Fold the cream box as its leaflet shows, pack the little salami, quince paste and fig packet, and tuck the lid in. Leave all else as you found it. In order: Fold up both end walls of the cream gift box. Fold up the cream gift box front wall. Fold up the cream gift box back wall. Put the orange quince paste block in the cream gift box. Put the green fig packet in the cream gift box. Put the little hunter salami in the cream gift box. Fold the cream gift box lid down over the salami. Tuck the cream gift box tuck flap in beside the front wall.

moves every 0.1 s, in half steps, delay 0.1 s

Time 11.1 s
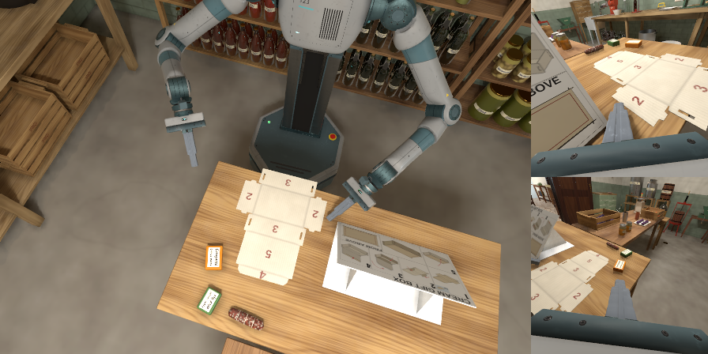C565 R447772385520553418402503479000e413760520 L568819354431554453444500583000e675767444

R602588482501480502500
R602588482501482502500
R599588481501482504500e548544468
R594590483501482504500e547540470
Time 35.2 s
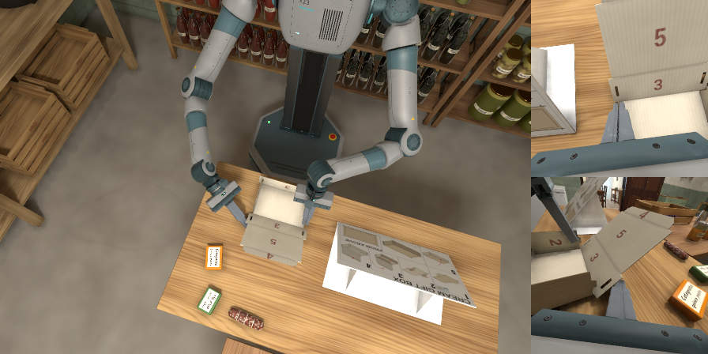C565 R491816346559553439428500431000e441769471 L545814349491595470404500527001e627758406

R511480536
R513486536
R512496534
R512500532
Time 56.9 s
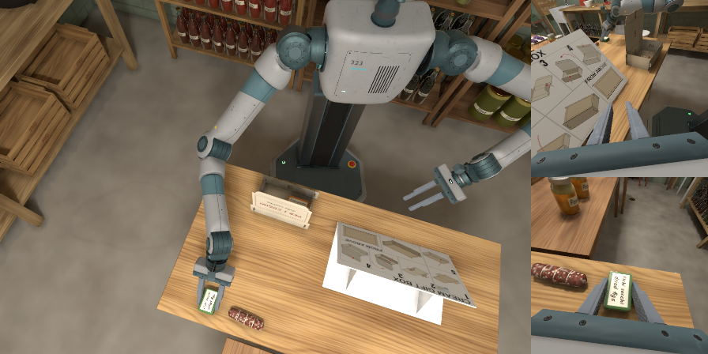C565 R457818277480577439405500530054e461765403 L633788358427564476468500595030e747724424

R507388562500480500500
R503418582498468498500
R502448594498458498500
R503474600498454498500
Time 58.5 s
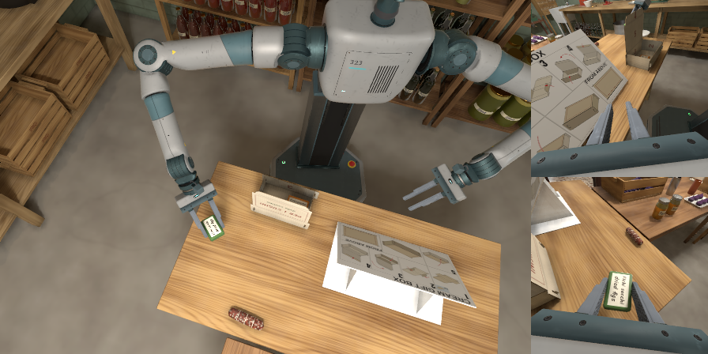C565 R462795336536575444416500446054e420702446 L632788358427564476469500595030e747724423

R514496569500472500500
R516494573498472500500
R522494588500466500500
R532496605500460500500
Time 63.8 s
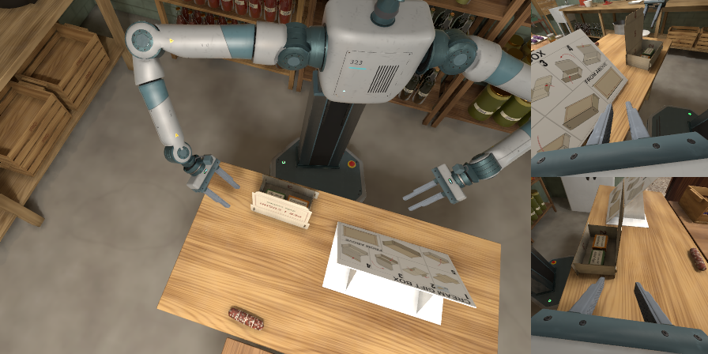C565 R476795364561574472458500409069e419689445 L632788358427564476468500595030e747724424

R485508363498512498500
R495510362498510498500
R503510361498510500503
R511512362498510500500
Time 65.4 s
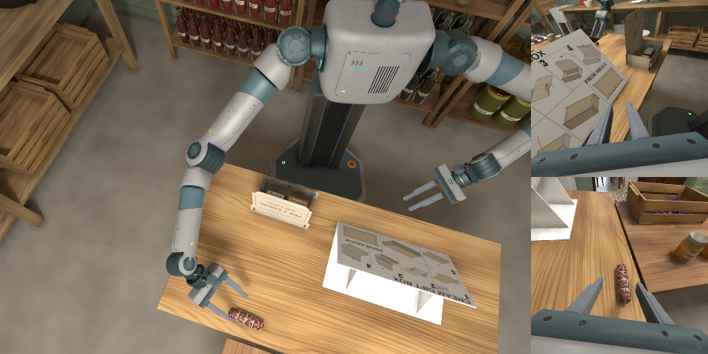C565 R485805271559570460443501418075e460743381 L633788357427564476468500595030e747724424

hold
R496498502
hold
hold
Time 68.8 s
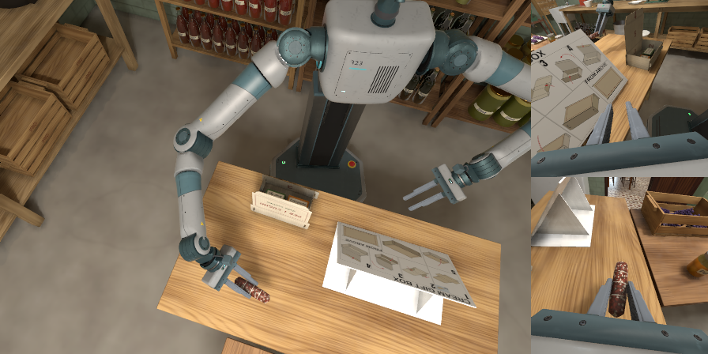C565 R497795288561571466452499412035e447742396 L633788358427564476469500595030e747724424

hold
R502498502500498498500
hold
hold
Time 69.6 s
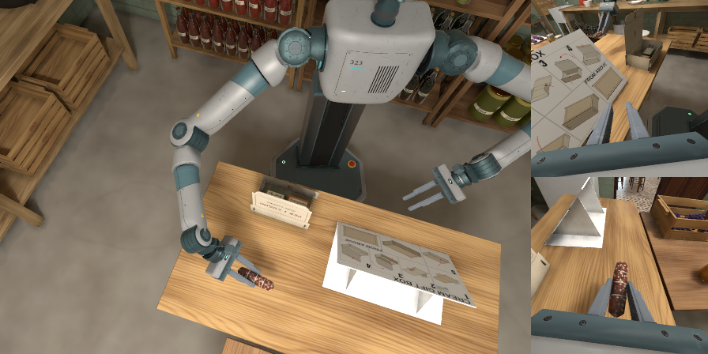C565 R498794295563571469456500410035e444742401 L632788358427564477469500595030e747724424

B452488454
B443486445
B440485442
B442486443
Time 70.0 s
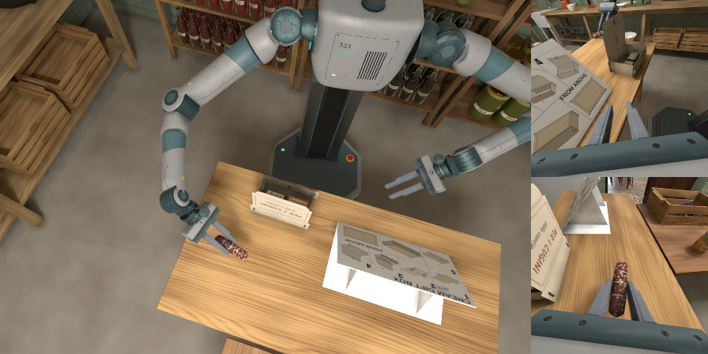C565 R473794326559571461445500417035e433742438 L614788372425564486481500598030e737723423

B448488449
B457490458
B470493470
B486496485
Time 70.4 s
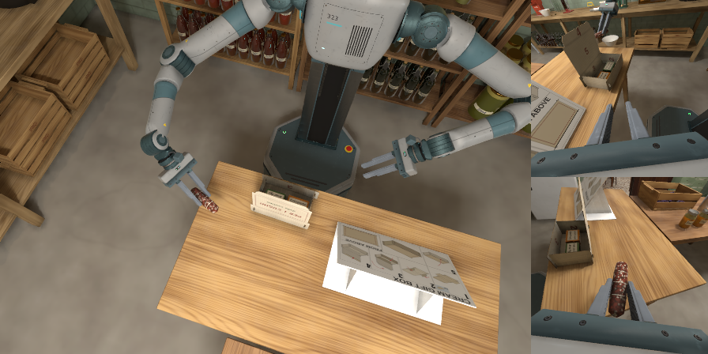C565 R450794367553570452433500426035e428742482 L596788392424565497496500600030e725724423

hold
hold
hold
hold
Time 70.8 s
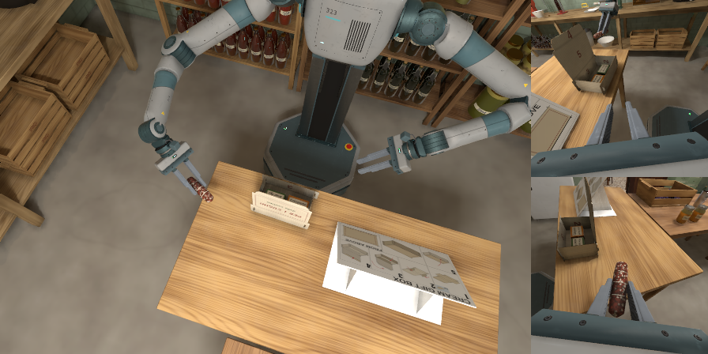C565 R447794373551571452431500427035e427742490 L594788394424565499498500600030e723724423

hold
hold
hold
hold
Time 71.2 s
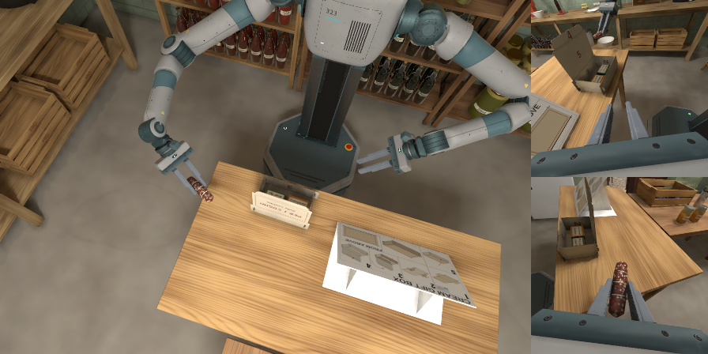C565 R447794374551571451431500427035e427742490 L594788395424564499498500600030e723724423

hold
hold
hold
R546496515500486500500
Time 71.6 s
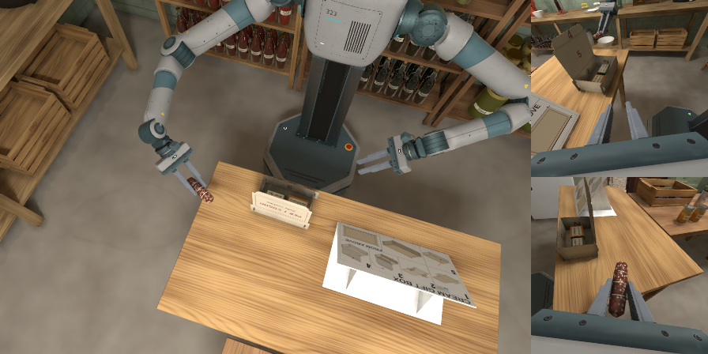C565 R447794373551571451431500427035e427742490 L594788394424564499498500600030e723724423

R593498527500474500500
R629498535500462500500
R636496536500462500500
R636496532499462498500
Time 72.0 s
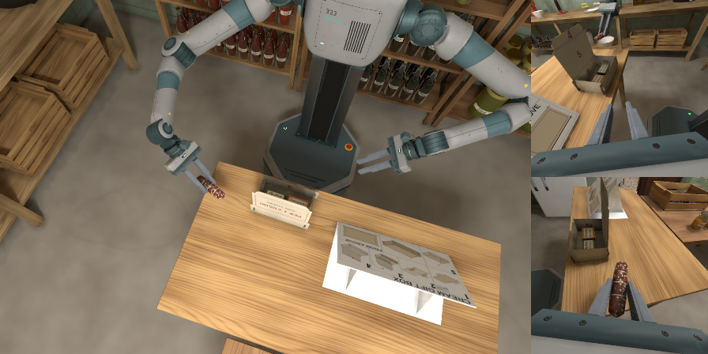C565 R459794377556571458441500420035e428743490 L594788394424564499498500600030e723724423

R636496526499466498500
R635498515499470498500
R635498504500476500500
R634500491500484500500
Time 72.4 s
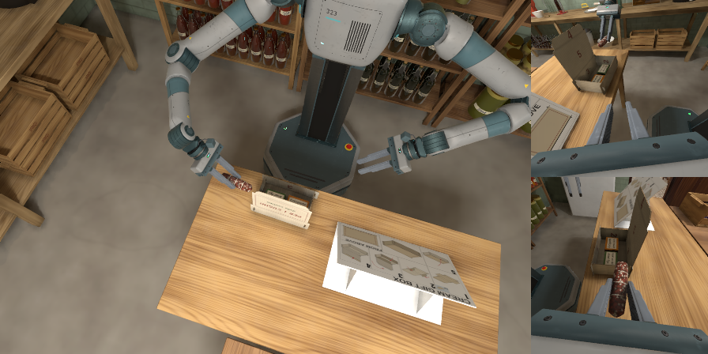C565 R483794381564571470459499409035e431747486 L594788394424564499498500600030e723724423

R633500481500490500500
R629500471
R627502466
R625502462499498498500
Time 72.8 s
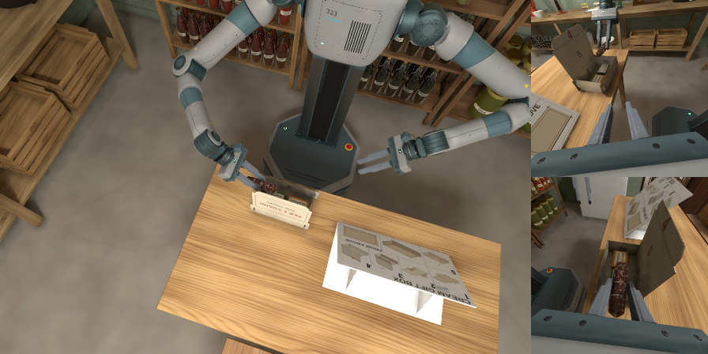C565 R509794377566571476466500406035e440752473 L594788394424564499498500600030e723724423

R618502461
R583500475
R541498489
hold
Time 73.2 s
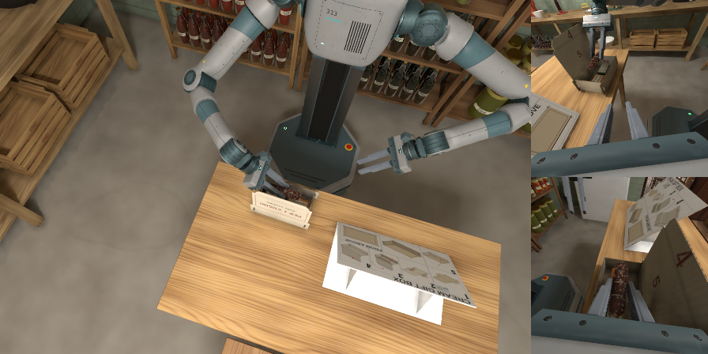C565 R528795371567571477467500406035e447756464 L594788394423564499498500600030e723724423

hold
hold
hold
hold
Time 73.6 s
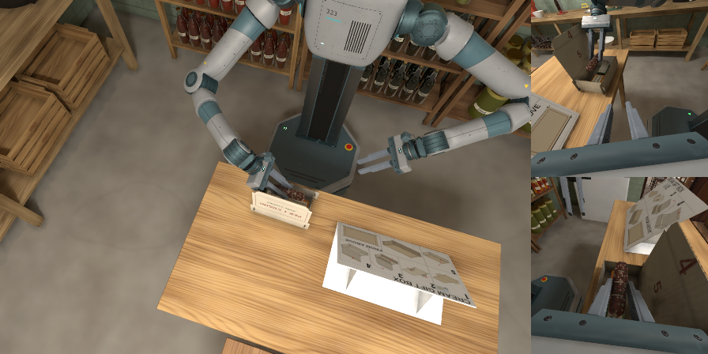C565 R528795371567571476467500406035e447756464 L594788394424564499498500600030e723724423

hold
hold
R497498503
hold
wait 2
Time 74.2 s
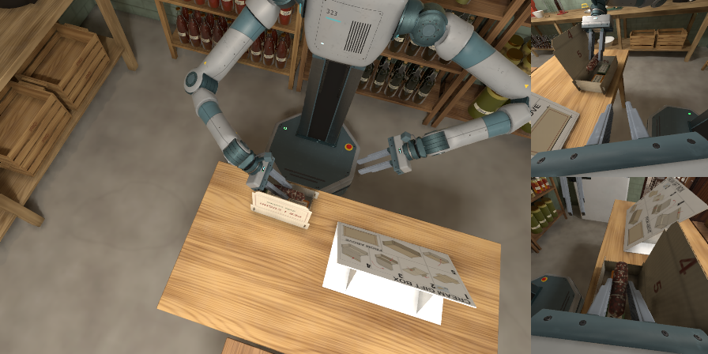C565 R528795371567571476467500406035e447756464 L594788394423564499498500600030e723724423

R498528501500502500500
R498556501
R498578501
R498574501
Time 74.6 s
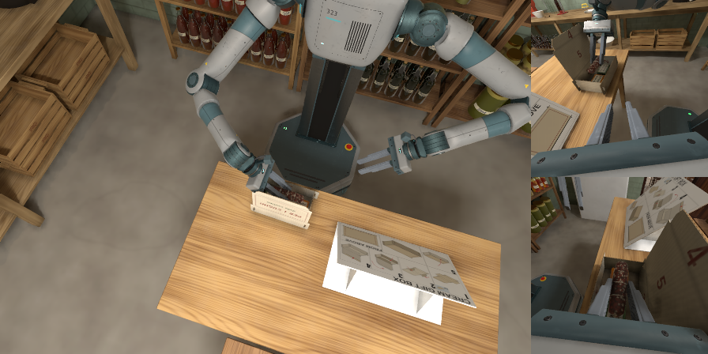C565 R528801371567571476466500406035e448757465 L594788394423564499498500600030e723724423

R499558503
R499538503500500500515
R499518503
hold
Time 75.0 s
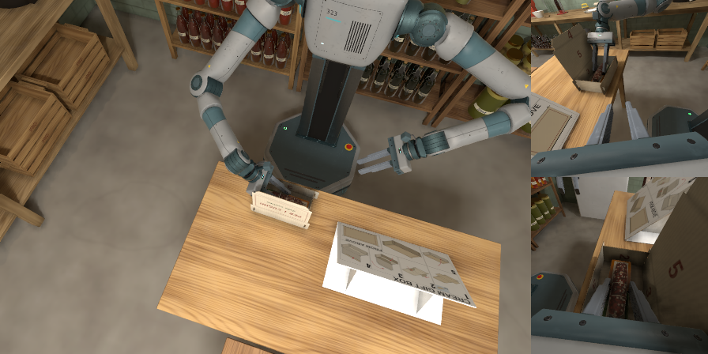C565 R527811371567570476466500406050e451762466 L594788394423564499498500600030e723724423

hold
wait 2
R492454506 L460482509495508502470
R484410509 L423466514489514505500
R479374516 L389460520485520506500
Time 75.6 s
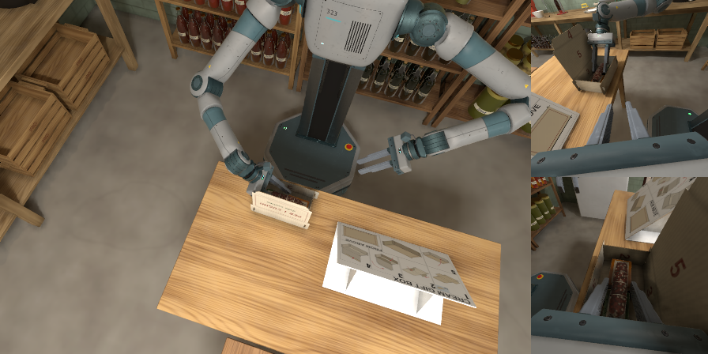C565 R527811371567571476466500406050e451761466 L593788394423564499499501600018e723724423

R480370524499500498500 L383468521485520505500
R481370532 L379480523485520506500
R481372537498500496500 L379486523485520506500
R476374535499500494500 L379492523485520506500e388580444
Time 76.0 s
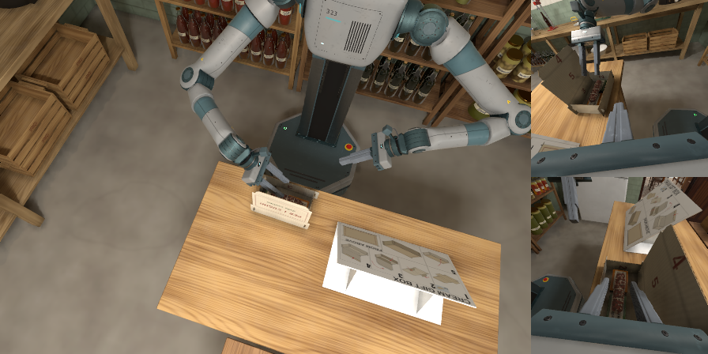C565 R524789374567570475466500406050e443753467 L573782397421562503511509599000e709740414

R465378524499498492497 L381496522487518506500e385572448
R444388503500498489500 L381500522487518506500e381564452
R428404479499498487500 L381502522487518506500e379560459
R409428457497500488500 L381504522487516506500e377554464
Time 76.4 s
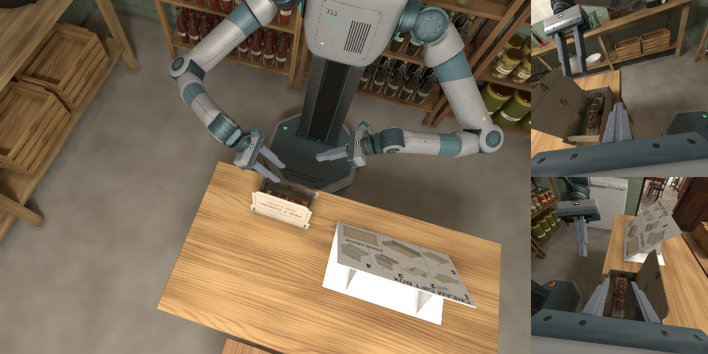C565 R518768378569568475466500406047e436744469 L552782401420559508522518596000e690754405

R403456444497500488500 L387506521489514505500
R403498444497500488500 L421506515493510503500
R409538453498500490500 L462502508
R425578468499500492500
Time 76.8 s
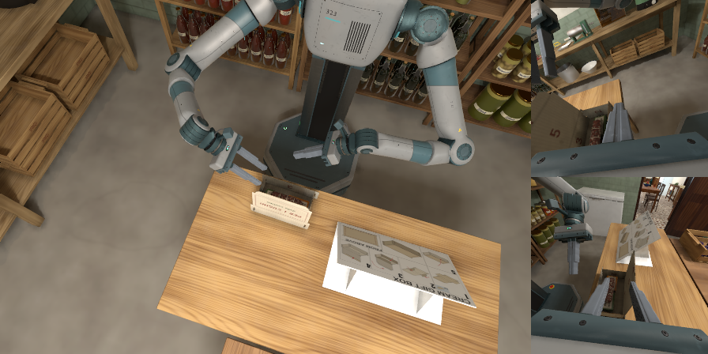C565 R501759370574562474466502406047e434739467 L532783404419557512530525592000e670762399

R442594482498500495500
R466576493
R485540500
hold
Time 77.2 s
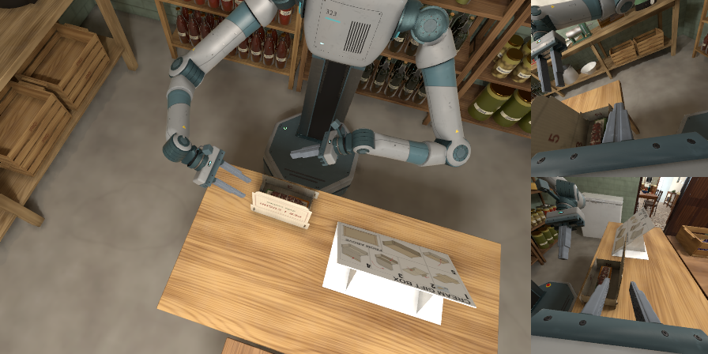C565 R490773365577558474467502406047e437744467 L531783404419557512531525592000e669762399

R501500502
hold
hold
hold
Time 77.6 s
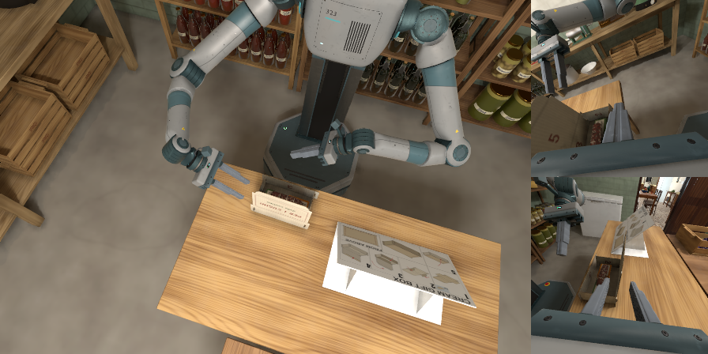C565 R489774365577558474466502406047e437744468 L531783404419557512531525592000e669762399

R503498501 L503498501
R505496502 L504498500
hold
hold
hold
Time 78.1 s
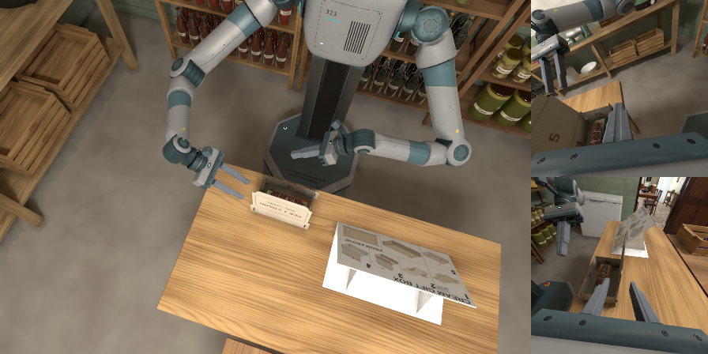C565 R489774365577558474466502406047e437744467 L532783404419557512531525592000e669762399

hold
R524514494 L501500502
R546530484 L503500501
R561540480 L503500501498498501500
R556536482
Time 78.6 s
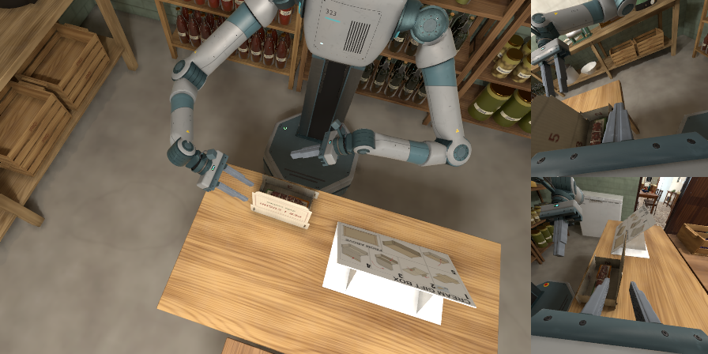C565 R494777363577558474466502406047e438746466 L532783404419557512531525592000e669762399

R541526489
R524516496
R511506500
R504502500
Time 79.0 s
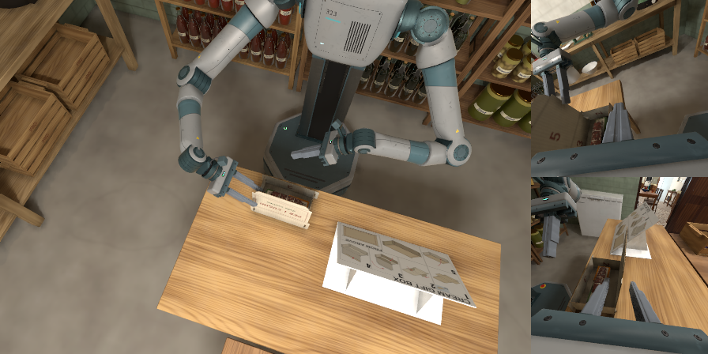C565 R500782361577558474466502406047e442749464 L532783404419557511530526592000e670763400

hold
R503498501500500500460
R501498502500500500460
R501498502500500500460
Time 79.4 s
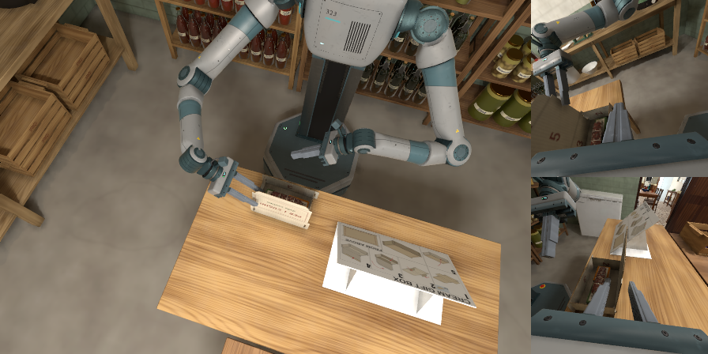C565 R501782361577558474466502406026e443749463 L532783404419557511530526592000e670763400

hold
R502498505496500502500
R505498515485500505500
R509500525472500510500
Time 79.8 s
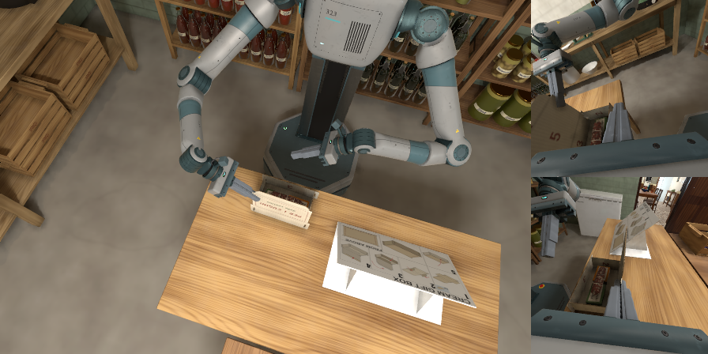C565 R501782361577558473466501406001e442749464 L532783404419557511530526592000e670763400

R512502532462498512500
R512504536458498514500
R513506536458498514500
R513508534458498514500
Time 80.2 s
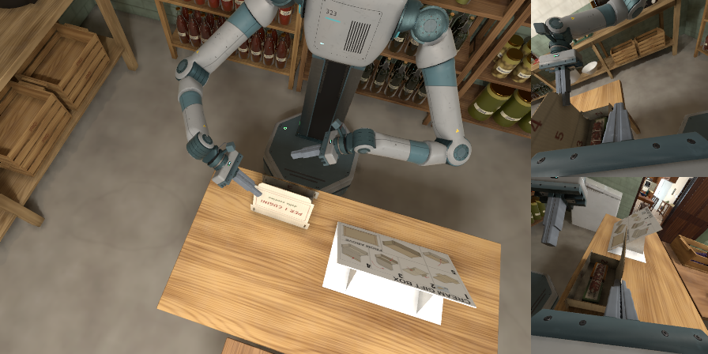C565 R502783366572557459467476409001e439753475 L532783404419557511530526592000e670763400

R513510534458498514500
R512512532458498514500
R512514532460498513500
R513516529460498513500
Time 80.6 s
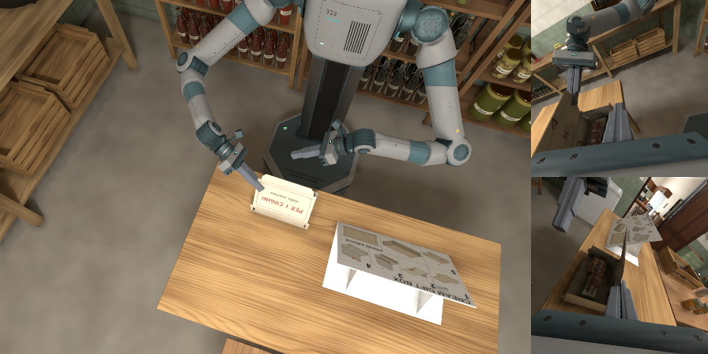C565 R504785371567551445470451418001e437758488 L532783404419557511530526592000e670763400

R513518529460498513500
R512520527458498514500 L500498500
R512522527459498516500 L498500490
R511524526459498516500 L494500481
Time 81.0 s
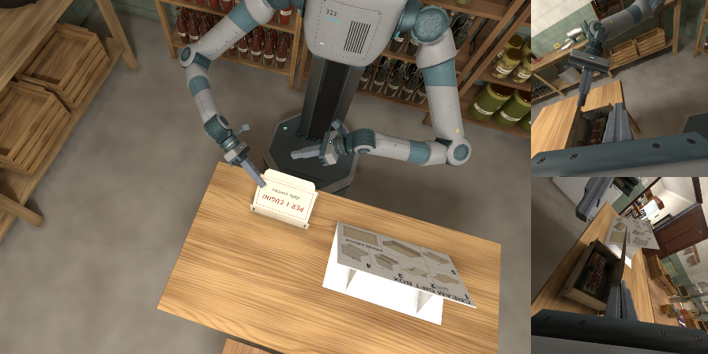C565 R506789376562541433476429434001e439763501 L532783404419557511530526592000e670763400

R510526524458498514500 L492500473
R511528519458496514500e539542548 L490500472
R510528518458496514500 L489502470
R509526516461498515500 L490504472
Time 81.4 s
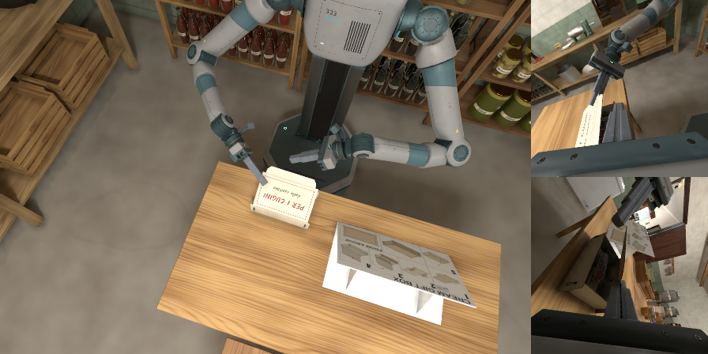C565 R507794379559528425483413454001e443769511 L530783399419557511530526592000e668762398

R506518513474500509500 L490522467
L491542469500500500500
R502500504496498502500 L493554475
R503498501 L495554485
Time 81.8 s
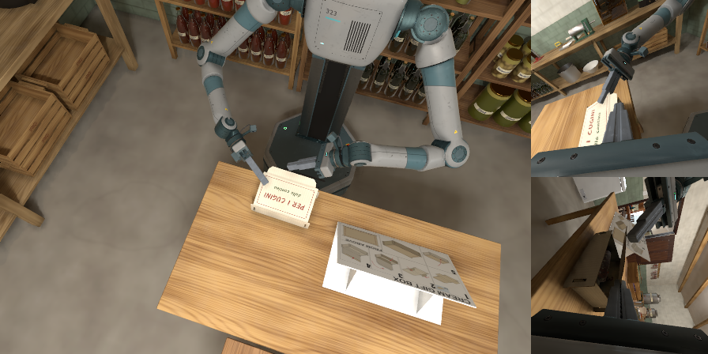C565 R508797381558520421488406467001e451776517 L528788394419557511530525592000e666761397

L496542482
L495534474
L493522468
R506498508498496501500 L489514465
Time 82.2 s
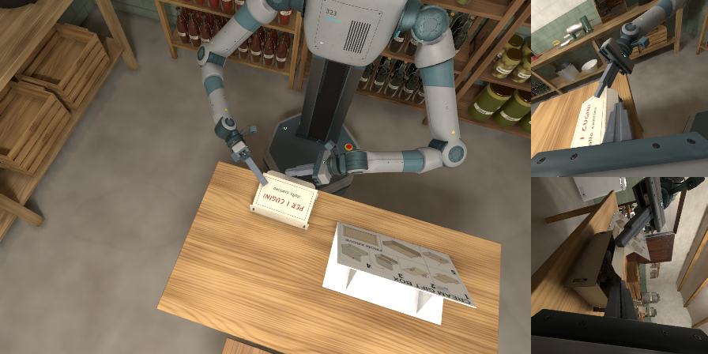C565 R507797380557520420488406468001e452776517 L527796391419557512531525592000e665763398

R507506510488496503500 L493514475
R507514512479496507500 L498518486
R508520514474496509500 L501518497
R507520512474496509500 L504512505
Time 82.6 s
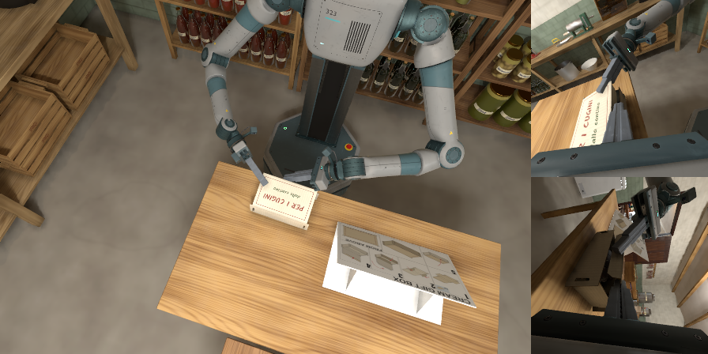C565 R507798381556516419491404475001e455779519 L526800388419557512531524592000e664764398

R507514510 L507494512
L507478516
R505504507496496502500 L504462509
L501460502
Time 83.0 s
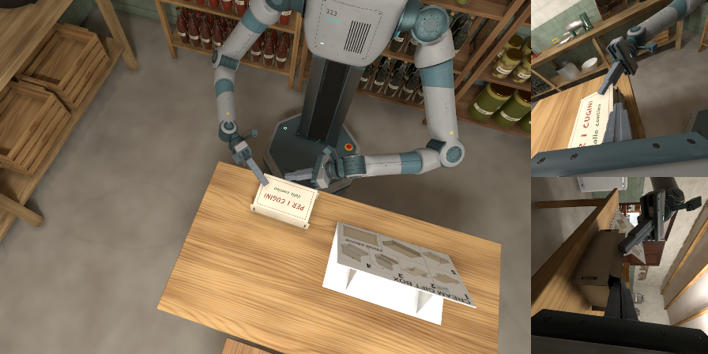C565 R508801382557510418494402484001e465785522 L527799390419557511530525592000e665764399

L498468496
hold
hold
hold
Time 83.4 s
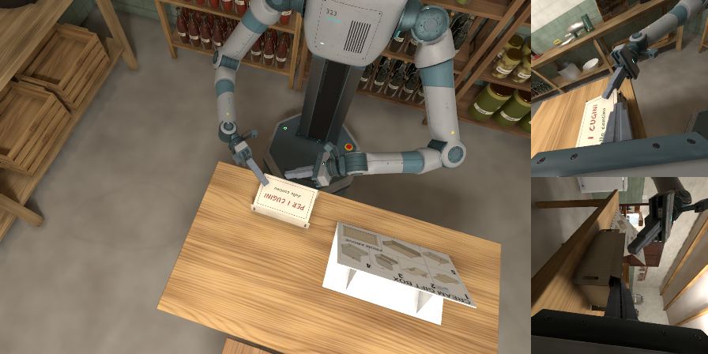C565 R508801382557510418494401485001e466786522 L527795389419557511530525592000e665763398

R502494504500500500512 L497496488
R502490504 L492498477e488486483
R502490504 L491502474e486486482
R502492504 L494508481e489492490
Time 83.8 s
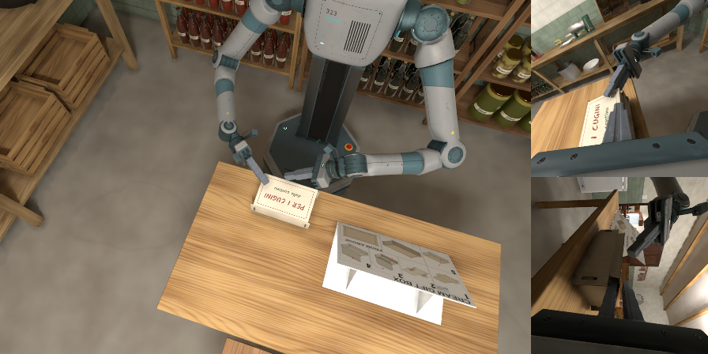C565 R508800382557510418494401484013e465785522 L525795386419557511530526592000e663761396

R492494512 L497506488e492500497
R483492527 L499504494
R467490549
R456488565502498499513 L501504502
